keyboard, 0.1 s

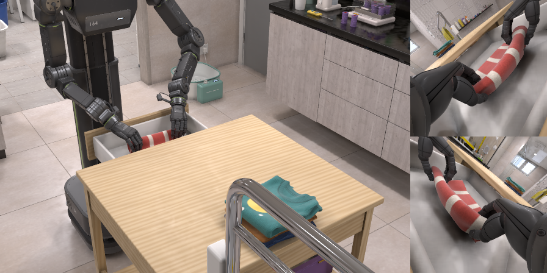R -271 1035 1710, 29 96 -1, 83 -26 -49, 21, tips 13 22 105, 18 56 106, 3 56 105, -10 57 102, -24 57 92. L -131 1034 1803, -10 95 -28, -13 27 96, 21, tips 13 -22 105, 18 -56 105, 4 -56 105, -10 -56 102, -23 -58 92. Base. Camera 1776, 0 50 87, 100 1 0

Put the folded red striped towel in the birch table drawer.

R> a1 z10 thumb 0 -2 0 index 0 1 0 ring 0 2 0 little 0 2 0 L> w1 z11 index 0 -1 0 middle 0 -1 0 ring 0 -1 0 little 0 -1 0
